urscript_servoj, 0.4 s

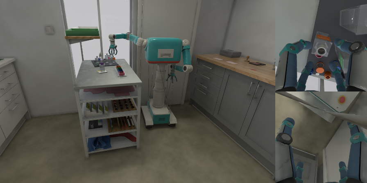R joints -34 7 -26 122 -6 -87 28, 131 -214 579, -1 0 -100, 98 -21 -1, 126, tips 0 -73 123, 72 0 123, 0 72 123, -72 0 123. L joints 95 39 101 116 80 91 29, 146 625 968, 0 0 -100, -96 26 0, 63, tips 0 43 124, 33 0 124, 0 -33 124, -33 0 124. Torso joints 390. Base. Camera -1876 576 1356, 90 -13 -42, -13 -99 2
servoj([-0.5883, 0.1232, -0.4509, 2.1232, -0.1076, -1.5115, 0.4935]) # right
rq_move(0) # right
set_thumb([0.000, -0.073, 0.123]) # right
set_index([0.072, 0.000, 0.123]) # right
set_middle([0.000, 0.072, 0.123]) # right
set_ring([-0.072, 0.000, 0.123]) # right
servoj([1.6600, 0.6745, 1.7546, 2.0319, 1.4015, 1.5831, 0.5021]) # left
rq_move(128) # left
set_thumb([0.000, 0.043, 0.124]) # left
set_index([0.033, 0.000, 0.124]) # left
set_middle([0.000, -0.033, 0.124]) # left
set_ring([-0.033, 0.000, 0.124]) # left
set_torso([0.390])
set_base([0.000, 0.000, 0.0000])

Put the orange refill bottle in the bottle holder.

servoj([1.6604, 0.6758, 1.7538, 2.0310, 1.4011, 1.5834, 0.5022]) # left
rq_move(187) # left
set_thumb([0.000, 0.027, 0.122]) # left
set_index([0.016, 0.000, 0.120]) # left
set_middle([0.000, -0.016, 0.120]) # left
set_ring([-0.016, 0.000, 0.120]) # left
